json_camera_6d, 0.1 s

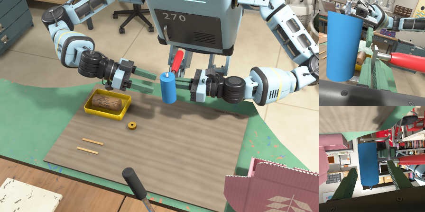R -27 -76 1196, 95 29 9, 12 -64 76, 61. L 44 -82 1239, -96 -14 22, 25 -72 64, 5. Base. Camera 991, -7 -69 -72
{"right": {"position": [-0.027, -0.076, 1.196], "rotation": [-0.279, 0.716, 0.640, 0.119, -0.635, 0.763], "gripper": 0.061}, "left": {"position": [0.044, -0.082, 1.239], "rotation": [-0.072, -0.677, -0.732, 0.253, -0.723, 0.643], "gripper": 0.005}, "base": [0.000, 0.000, 0.000]}

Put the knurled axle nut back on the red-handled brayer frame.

{"right": {"position": [-0.042, -0.079, 1.201], "rotation": [-0.389, 0.732, 0.559, 0.023, -0.598, 0.801], "gripper": 0.061}, "left": {"position": [0.044, -0.083, 1.239], "rotation": [-0.071, -0.676, -0.733, 0.252, -0.723, 0.643], "gripper": 0.000}, "base": [0.000, 0.000, 0.000]}
